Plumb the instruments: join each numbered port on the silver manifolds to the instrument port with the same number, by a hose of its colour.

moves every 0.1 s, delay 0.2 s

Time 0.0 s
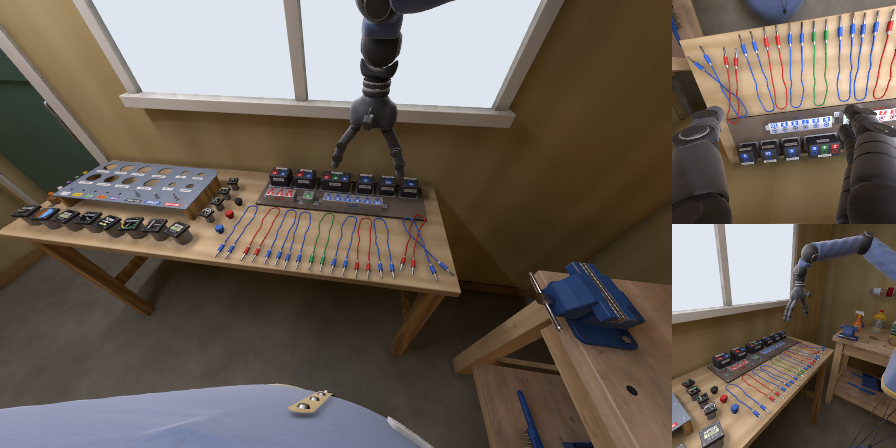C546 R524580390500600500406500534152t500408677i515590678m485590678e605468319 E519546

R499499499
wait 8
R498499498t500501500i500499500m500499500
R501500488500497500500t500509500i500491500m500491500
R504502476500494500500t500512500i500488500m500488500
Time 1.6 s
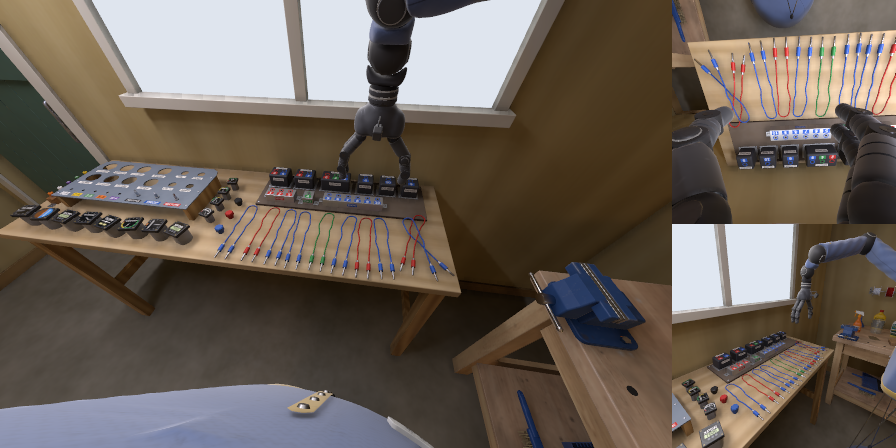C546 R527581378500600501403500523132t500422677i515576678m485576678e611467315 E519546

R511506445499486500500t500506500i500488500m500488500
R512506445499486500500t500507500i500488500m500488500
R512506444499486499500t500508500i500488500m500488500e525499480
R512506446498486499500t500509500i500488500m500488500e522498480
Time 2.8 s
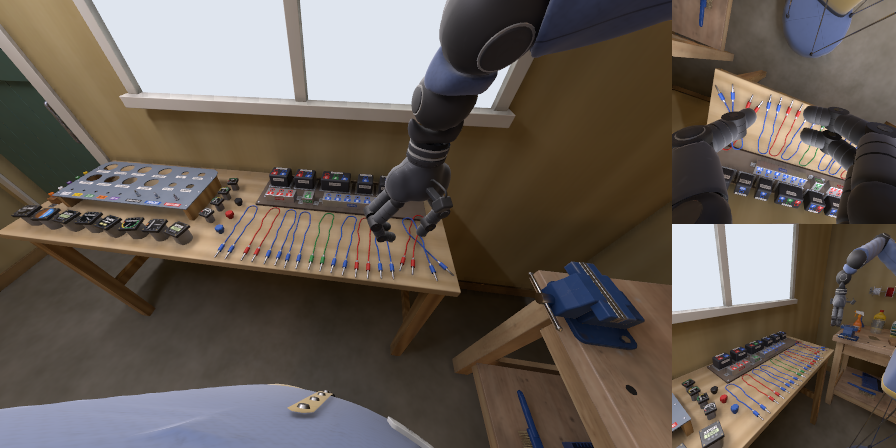C546 R538587333500600501401500484053t500454673i515530660m485530660e634464296 E519546

R498499499t500509493i500495500m500495500
R497498499t500507498i500497500m500497500
Rt500505500
Rt500505500
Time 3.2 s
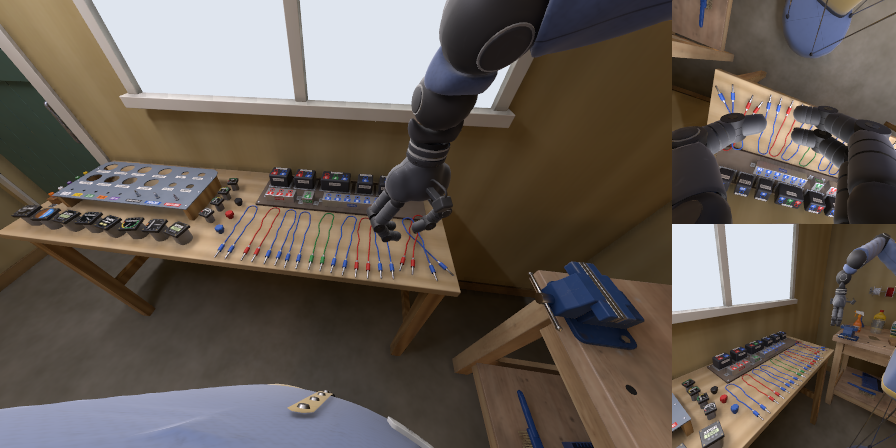C546 R537587333500600500401500484029t500469658i515520660m485520660e634464296 E519546

Rt500507500
Rt500506500
Rt500502500
Rt500503498i500496499m500496499 B500502500
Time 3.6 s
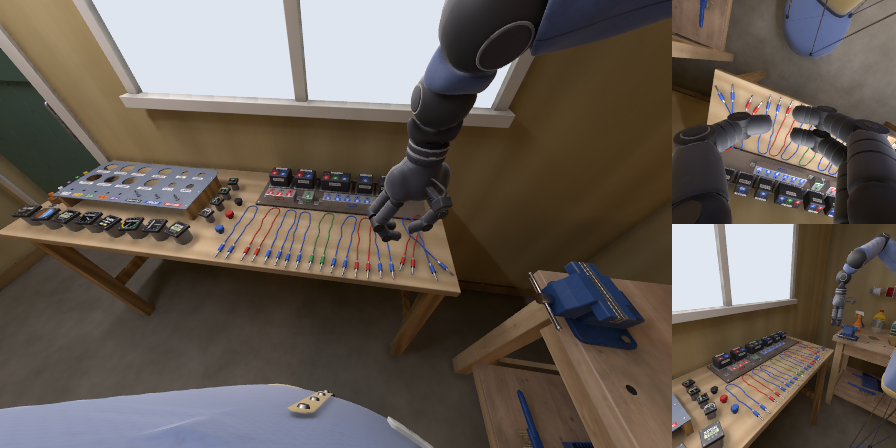C546 R537587333500600500401500484020t500476659i515519660m485519660e634464296 E519546

Rt500501499i500499499m500499499 B501509501
R498499499t500506498i500496498m500496498 B502518503
Rt500501501i500502501m500502501 B503528504
B505537505
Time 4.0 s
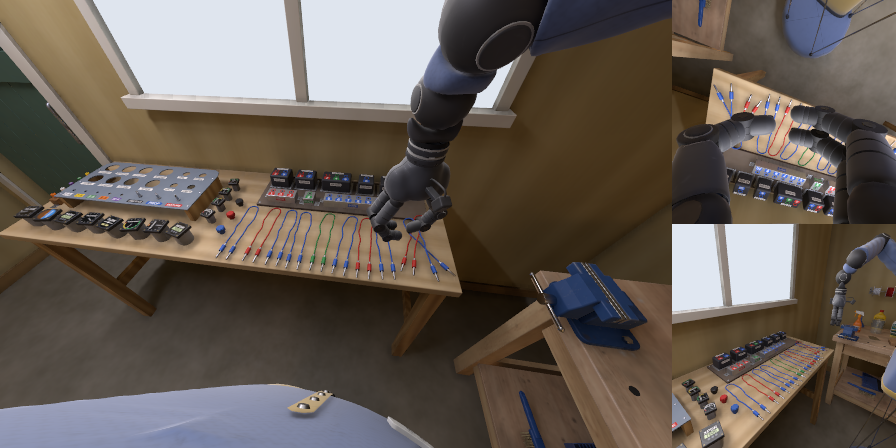C546 R537587333500600501401500484015t500479657i515517659m485517659e633464296 E519546

B506545506
B506552508
B506558509
B507564509
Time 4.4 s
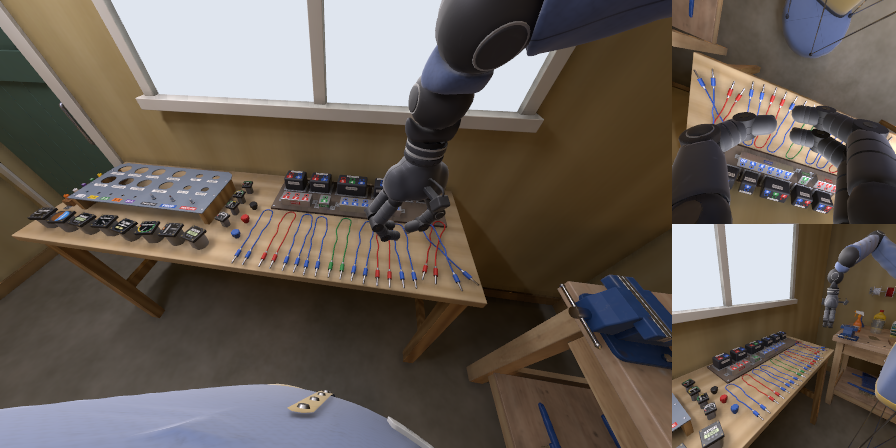C546 R537587333500600500401500484016t500480658i515518660m485518660e635464295 E519546

B508568510
B508570510
B508571510
B508571510
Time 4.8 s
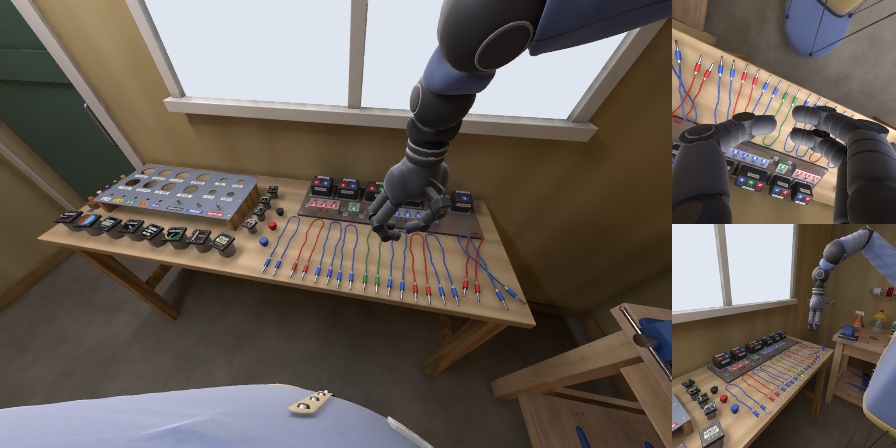C546 R537587333500600500401500484016t500480658i515518660m485518660e637464294 E519546

B508569511
B507566510
B507561509
B506555508
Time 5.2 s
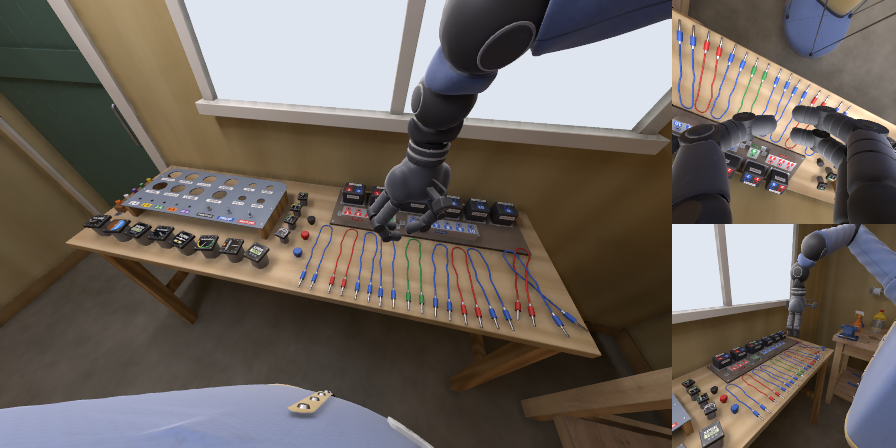C546 R537587333500600500401500484016t500480658i515518660m485518660e637464294 E519546

B506548507
B505541506
B504532505
B502523503
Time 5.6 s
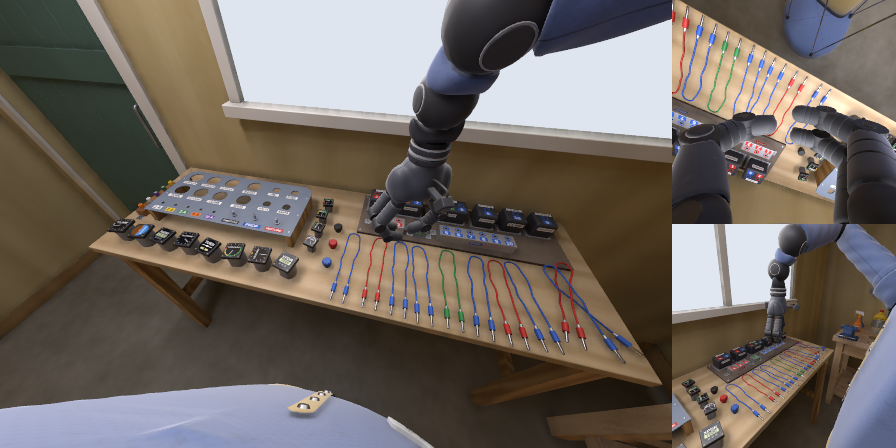C546 R538587333500600500401500484016t500480658i515518660m485518660e637464294 E520546

B501513502
R500499498500500500500
hold
hold
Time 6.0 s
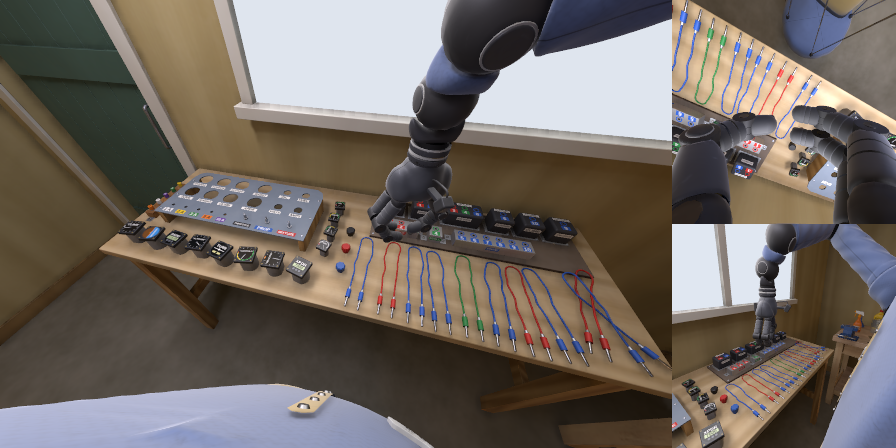C546 R538587333500600500401500484016t500480658i515518660m485518660e635464295 E520546

hold
hold
hold
hold
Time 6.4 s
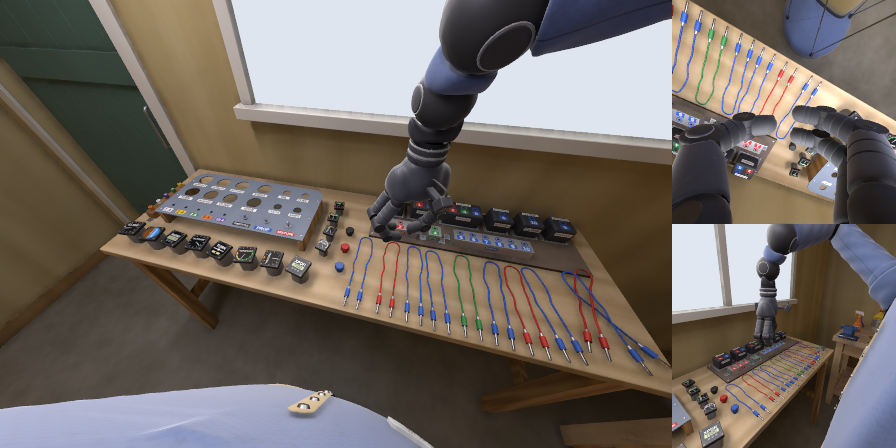C546 R537587333500600500401500484016t500480658i515518660m485518660e633464296 E519546

hold
R499499499
hold
hold
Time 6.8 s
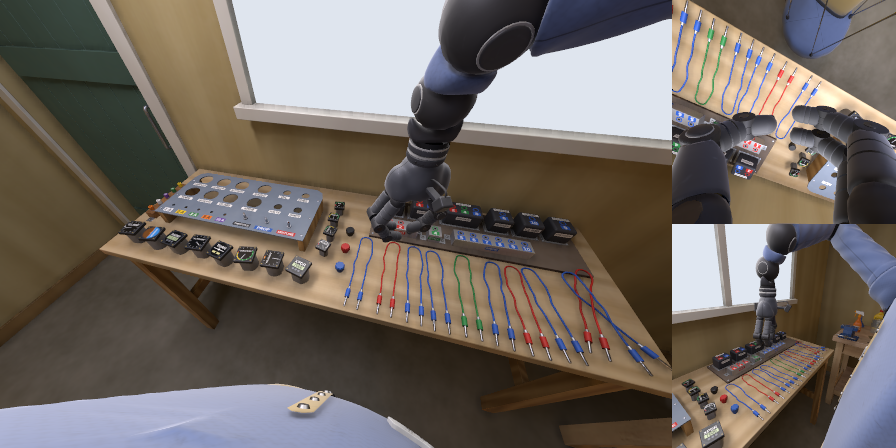C546 R537587333500600500401500484016t500480658i515518660m485518660e634464296 E519546

Re502500503
Re502498505
Re502497506
Re502498506
R498500499e502497507
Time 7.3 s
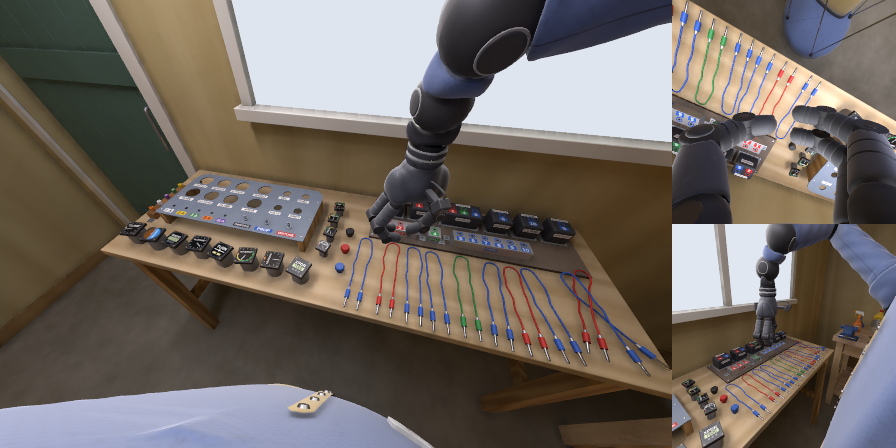C546 R537589333500600500401500484016t500480658i515518660m485518660e633465297 E519546

R498500499e502496508
Re502495508
Re502495509
Re502494510
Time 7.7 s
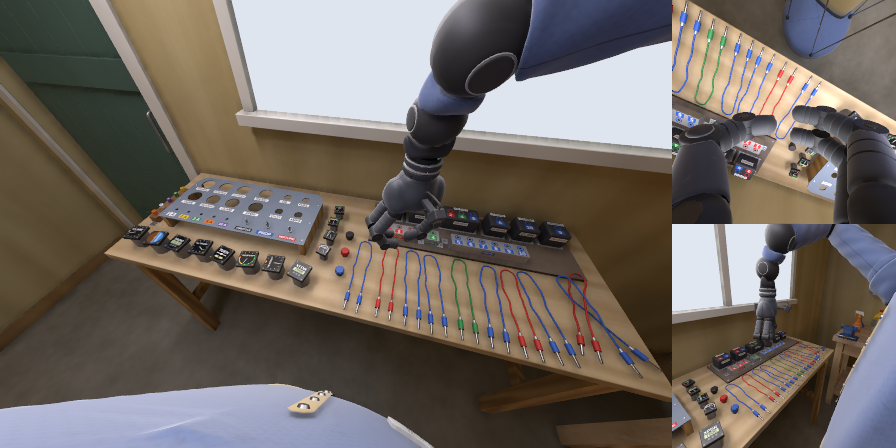C546 R537594333500600500401500484016t500480658i515518660m485518660e633467300 E519546

Re502494511
Re502494511
Re502494511
Re501494511
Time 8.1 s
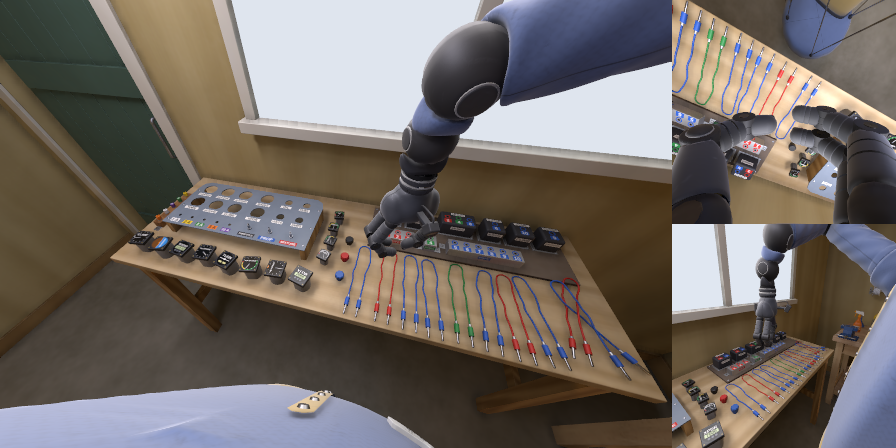C546 R537600333500600500401500484016t500480658i515518660m485518660e632471305 E519546

Re501494511
Re501495511
Re502495511
Re502495511
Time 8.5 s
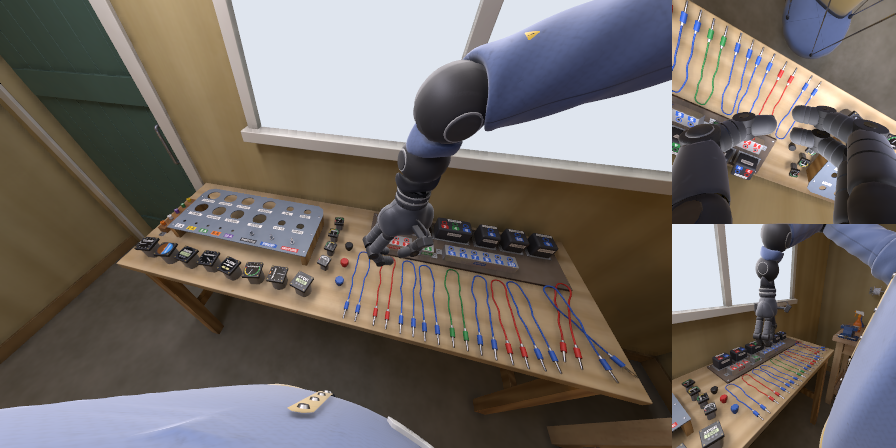C546 R537610333500600500401500484016t500480658i515518660m485518660e632477310 E519546

Re501495511
Re501495510
Re501496509
Re502496509
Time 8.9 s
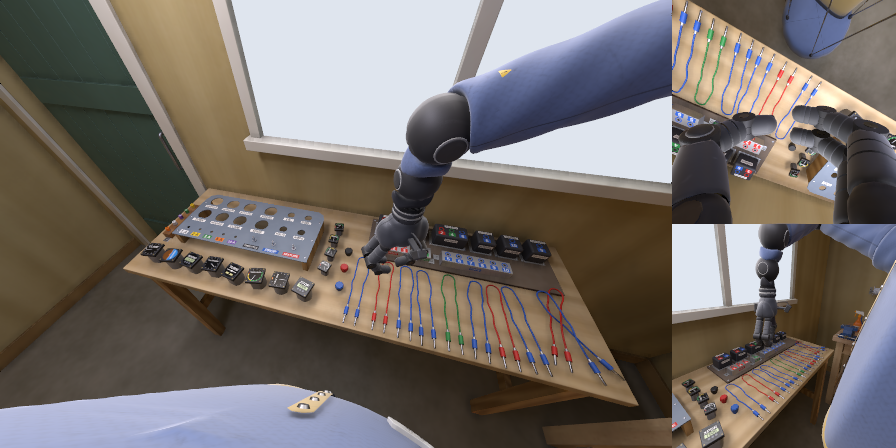C546 R537618333500600500401500484016t500480658i515518660m485518660e631482315 E519546

R498498499e501496509
Re501496509
Re501496508
Re502497508
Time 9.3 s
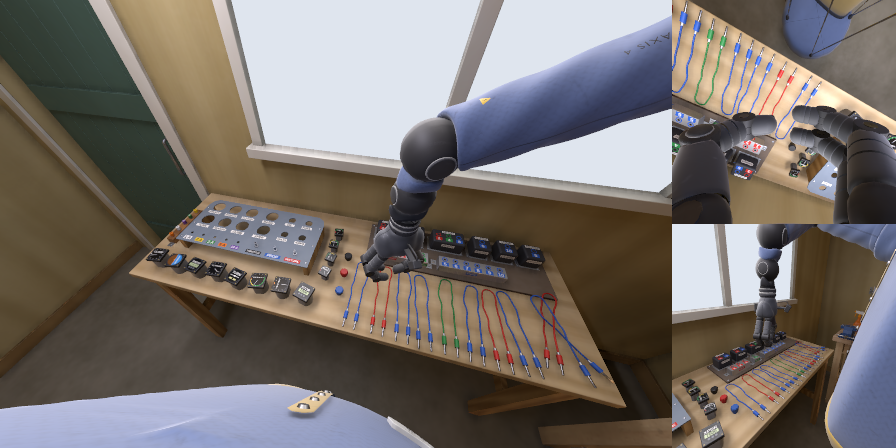C546 R537628333500600500401500484016t500480658i515518660m485518660e630489319 E519546

Re502497508
Re502496508
Re501497507
R498498499e502497505
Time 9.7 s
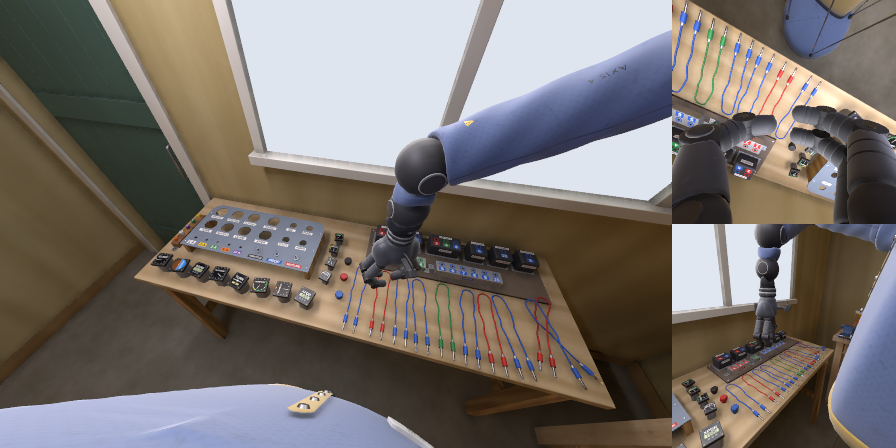C546 R537636333500600500401500484016t500480658i515518660m485518660e629496323 E519546

Re502499504
Re503499502
Re503499501
Re503500501
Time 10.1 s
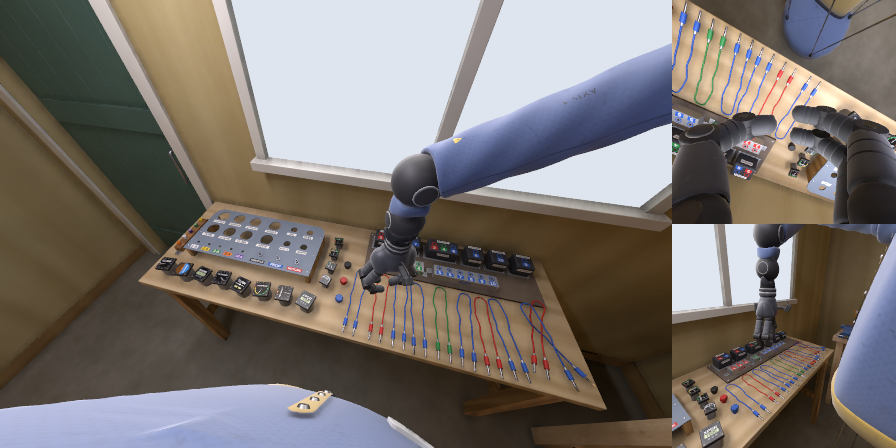C546 R537643332500600500401500484016t500480658i515518660m485518660e628501326 E519546

hold
hold
hold
hold
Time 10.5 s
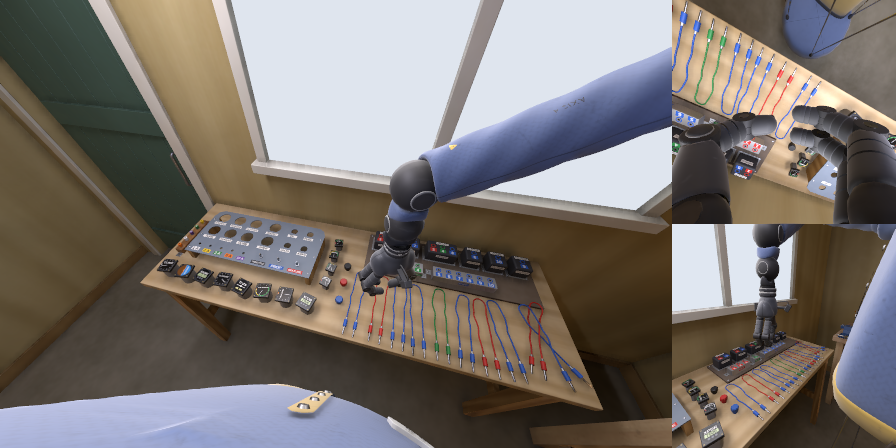C546 R537646333500600500401500484016t500480658i515518660m485518660e628503327 E519546

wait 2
E488503
E462510
E428518
E397526
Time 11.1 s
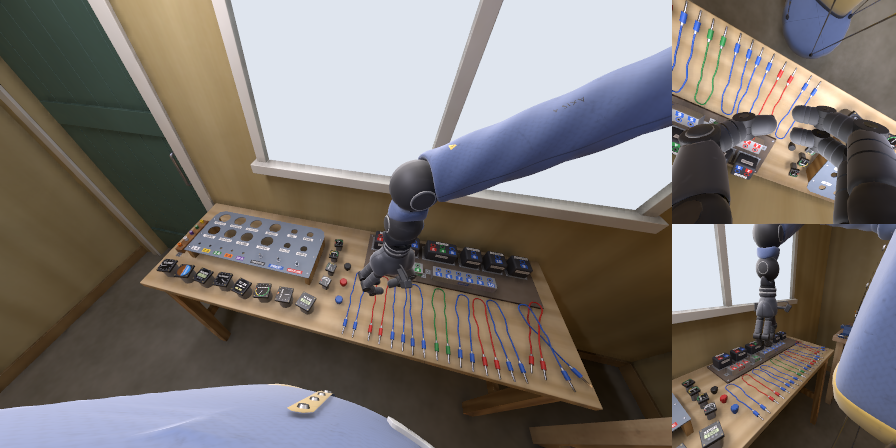C546 R536645333500600500401500483016t500480658i515518660m485518660e627503328 E519546

E379530
E378531
E396526
E429518
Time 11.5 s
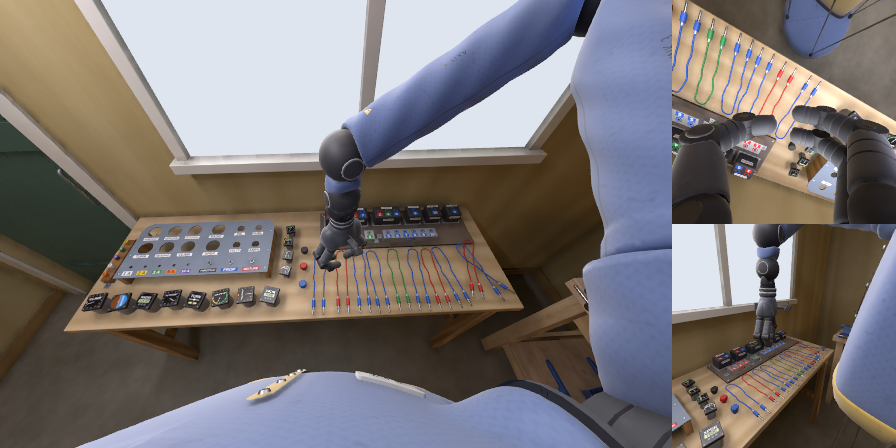C551 R498644340500600500414500449016t500480658i515518660m485518660e584501367 E498551

hold
hold
hold
hold
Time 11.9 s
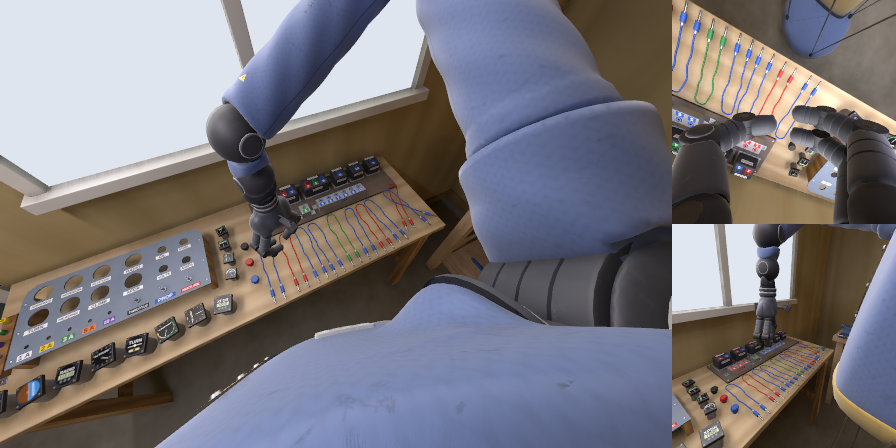C557 R460642333500600500438500422016t500480658i515518660m485518660e531500389 E477556

hold
hold
R500510497497499498500
R501524495494499495500
R503539493490498491500e487537509
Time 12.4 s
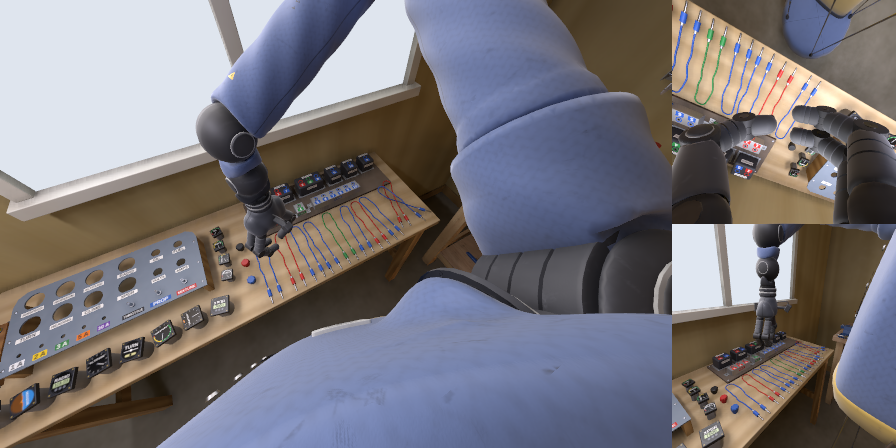C557 R458642332500600500439500421016t500480658i515518660m485518660e528499390 E476557

R503549491488497489500e480544508
R503555490487497488500e477551507
R503557489487497488500e476554505
R504556490488498488500e475553502
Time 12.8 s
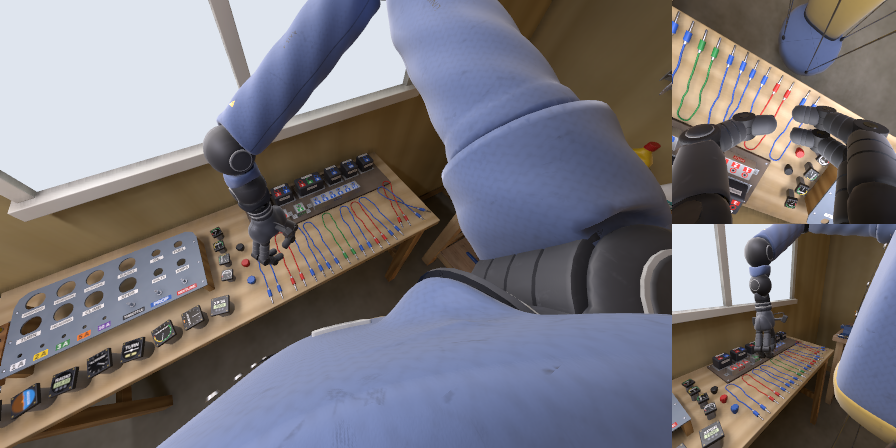C557 R459658330512599487441497419016t500480658i515518660m485518660e522514393 E476557

R504556490489498489500e472553497
R502556492492499491500e475553496
R501554495495499494500
R500542497e494543497
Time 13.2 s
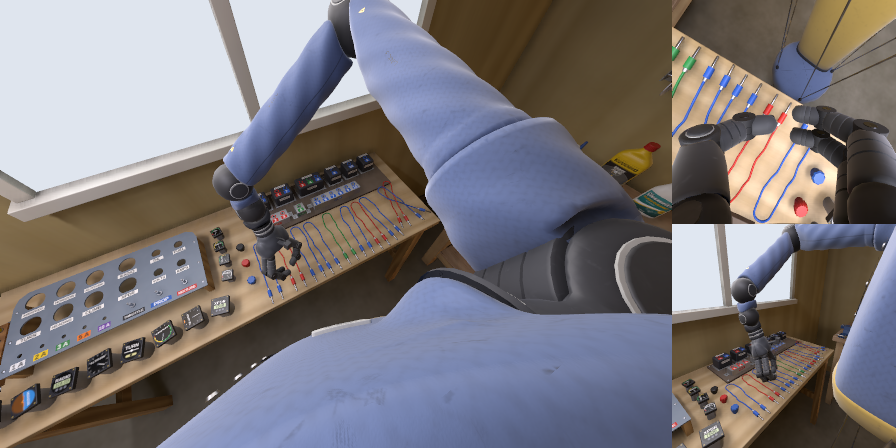C557 R462682326529591470443492418016t500480658i515518660m485518660e511537393 E476557

R500528498500500500500e504537500
R500513499e507522501
Re504511501
R499498499
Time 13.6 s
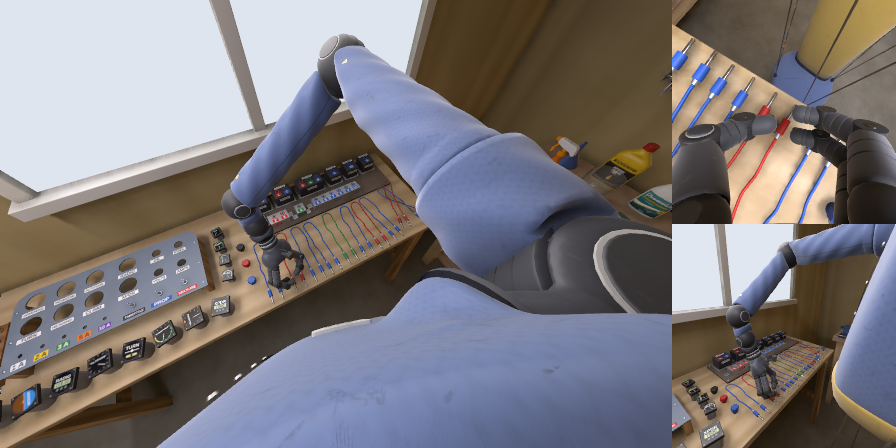C557 R463701324535587466443491418016t500480658i515518660m485518660e507556392 E476557

hold
hold
hold
hold
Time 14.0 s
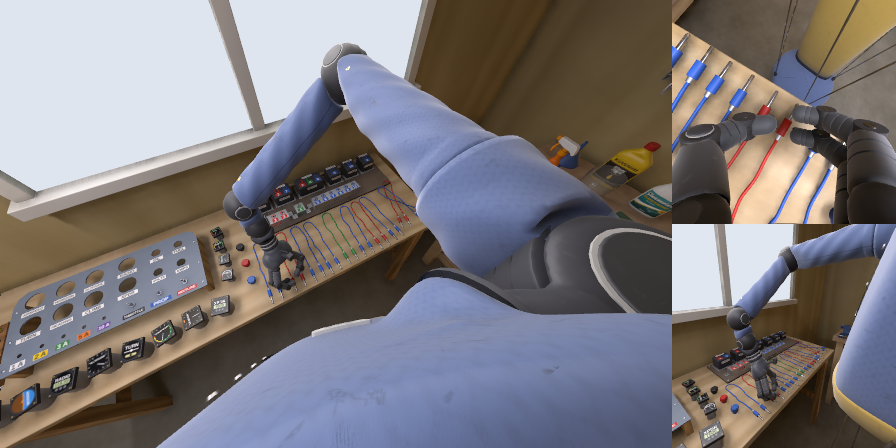C557 R463702324534588466443491418016t500480658i515518660m485518660e508558392 E476557

R499498500
hold
R499499499
hold
hold
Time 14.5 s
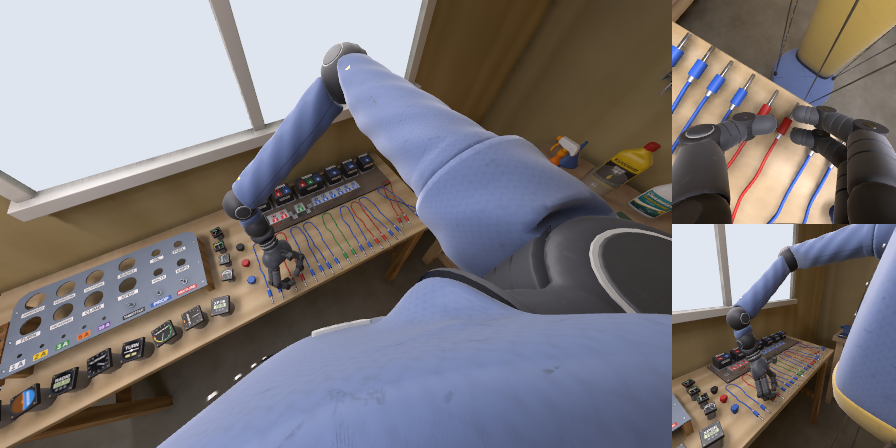C557 R463702325534588466443491418016t500480658i515518660m485518660e508558392 E476557

R499500499501496500500
R498502500501492501500
R497503500502490501500
R498503501502491501500
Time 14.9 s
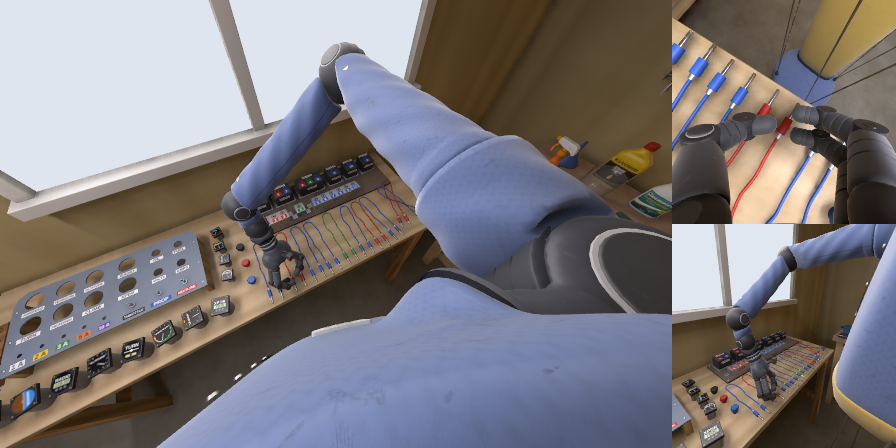C557 R462702325535588468446491416016t500480658i515518660m485518660e506557392 E476557

hold
hold
hold
hold
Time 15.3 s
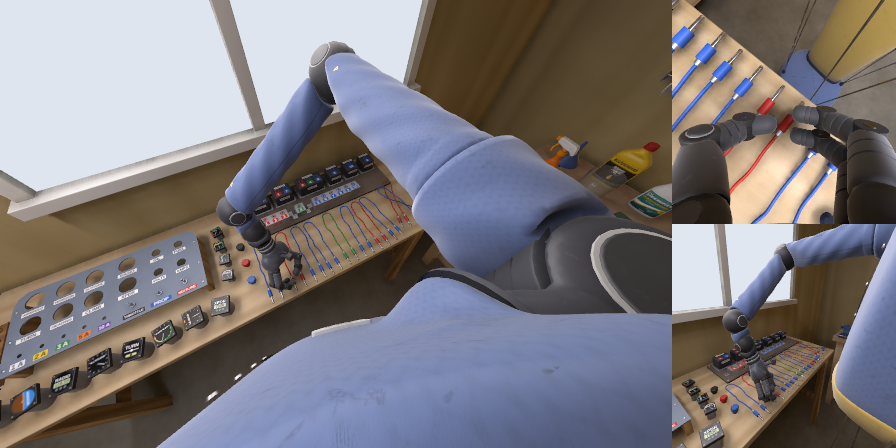C557 R462703326537589473455492411016t500480658i515518660m485518660e502556390 E476557

R499500499500499501500
R498502498
R499504498
R500505499
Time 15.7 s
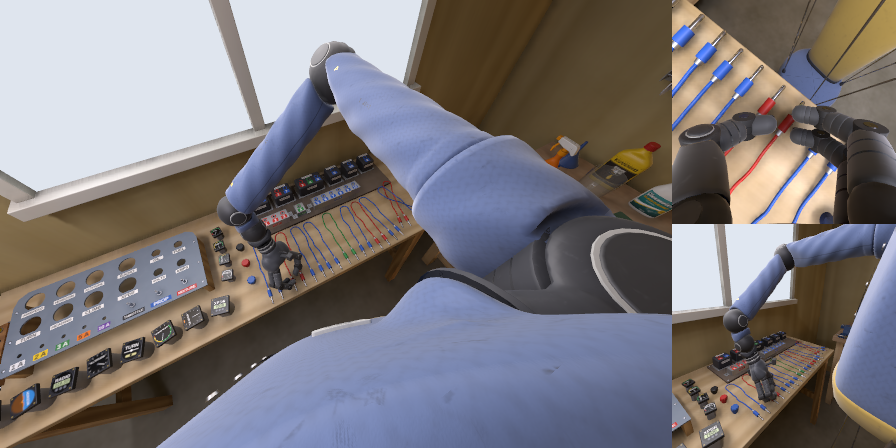C557 R462704326537589473456491411016t500480658i515518660m485518660e501556390 E476557

R500504500
R499504499
R499503499e502509500
R499503499e506513501
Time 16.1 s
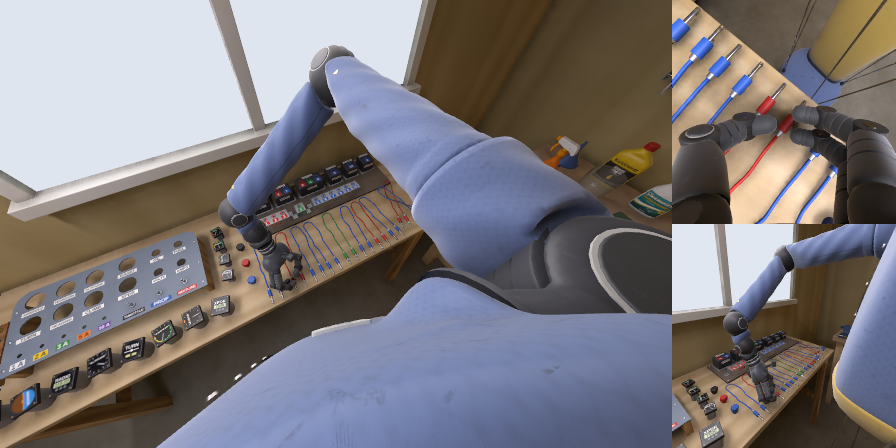C557 R462706326537589473456491411016t500480658i515518660m485518660e501558390 E476557

R500504499e506513501
R501504498e504514500
R500503498
R499504499
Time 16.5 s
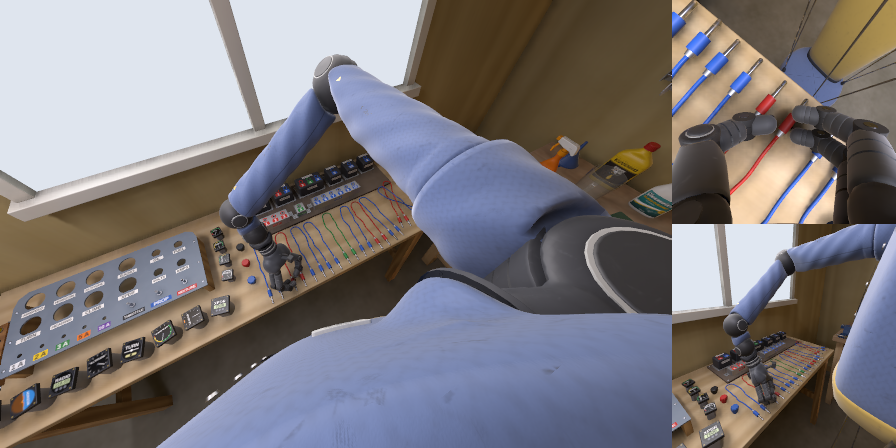C557 R462708326537589473456491411016t500480658i515518660m485518660e503562390 E476557

R499499499
hold
hold
hold
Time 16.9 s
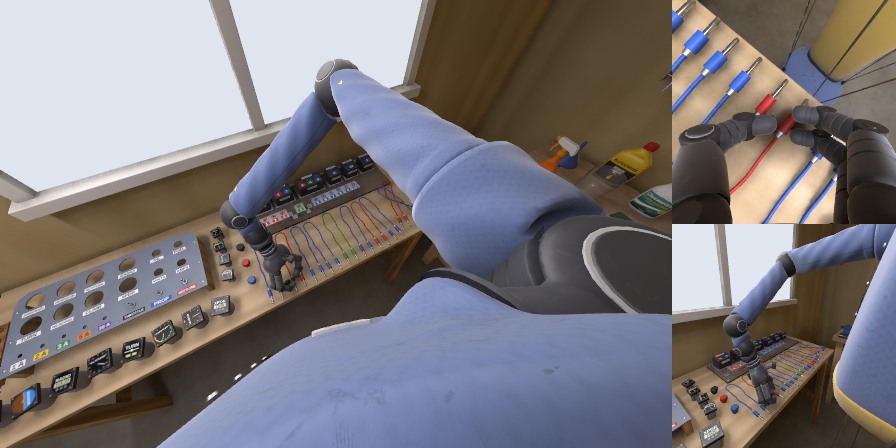C557 R462708326537589473456491411016t500480658i515519660m485519660e504564390 E476557

hold
hold
Rt500504500i500497500m500497500
Rt500505500i500495500m500495500
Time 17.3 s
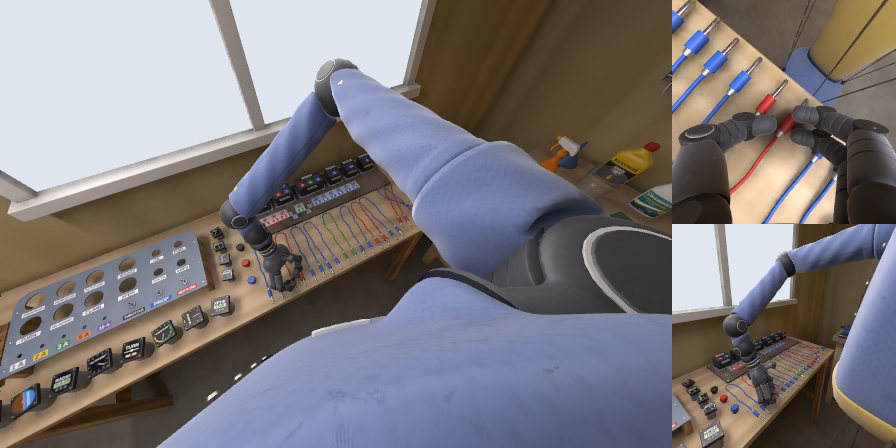C557 R462708326537589473456491411016t500480658i515518660m485519660e504564390 E476557

Rt500505500i500495500m500495500
Rt500504500i500495500m500495500
Rt500498500i500495500m500501500
Ri500495500m500501500
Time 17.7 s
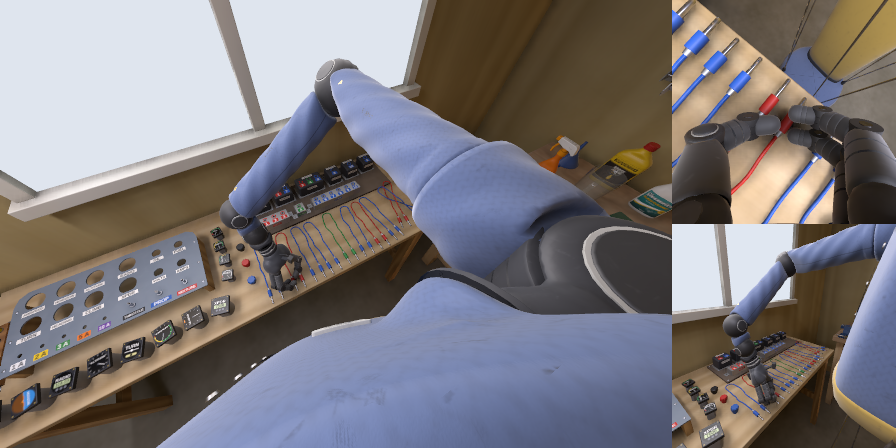C557 R462708326537589473456491411007t500484659i515514660m485515660e504564390 E476557

Ri500495500
Rt500499500i500495500
Ri500495500
R500500498t500502500i500499500m500499500
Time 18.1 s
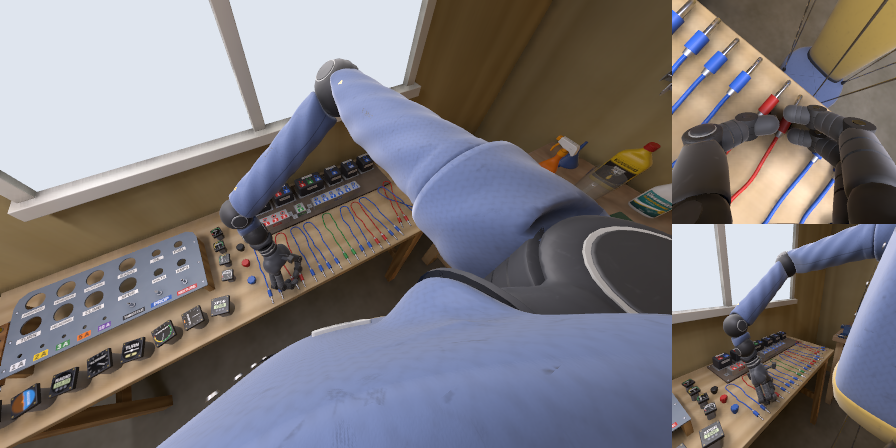C557 R462708326537589473456491411007t500483658i515508660m485515660e504564390 E476557

Rt500506498i500498499m500496499
Rt500509496i500496497m500493497
R500500499t500508496i500495497m500493497
Rt500508496i500496498m500492497
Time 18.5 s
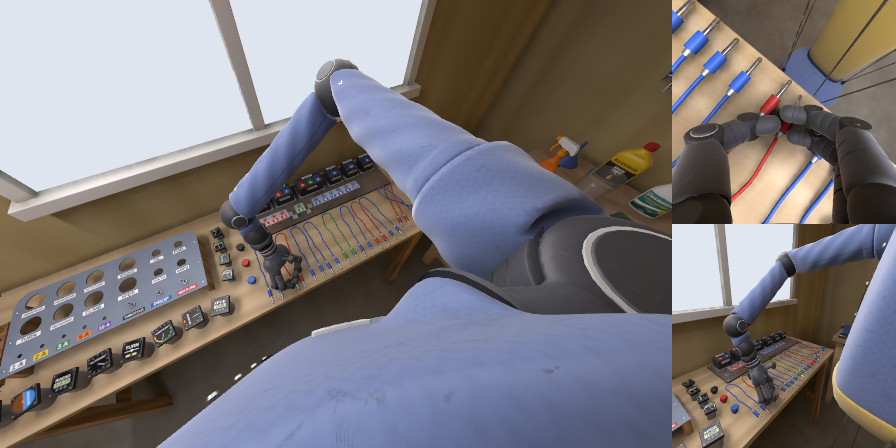C557 R462709326537589473456491411002t500485658i515504659m485514660e504564390 E476557

Rt500508496i500497499
Rm500491497
R500501499i500497499
Rt500508496
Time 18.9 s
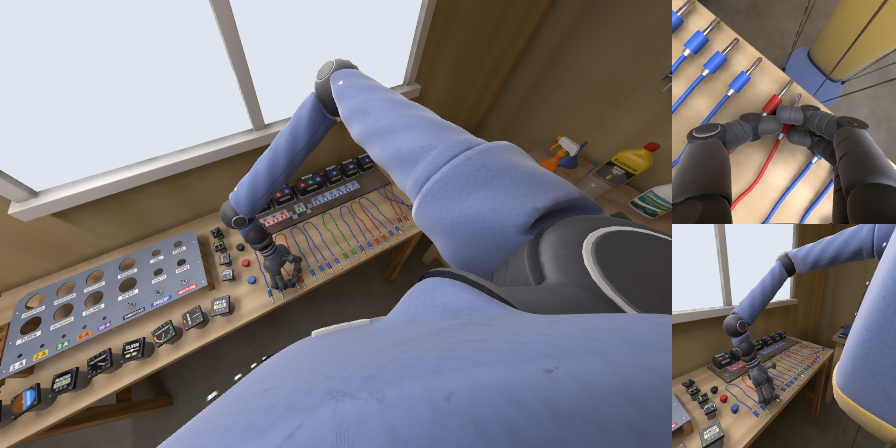C557 R462709326537589473456491411000t500487658i515501657m485514660e504564390 E476557

hold
R500500499
hold
hold
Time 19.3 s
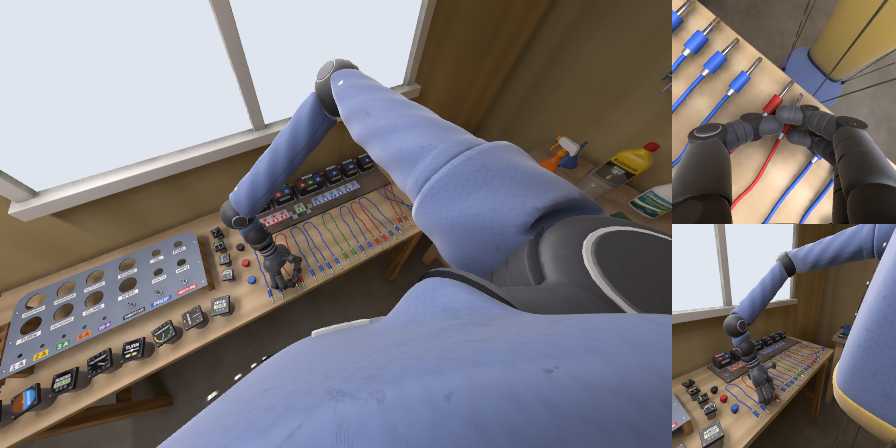C557 R462709326536589473456491411000t500488658i515500657m485514660e504564390 E476557

hold
hold
hold
hold
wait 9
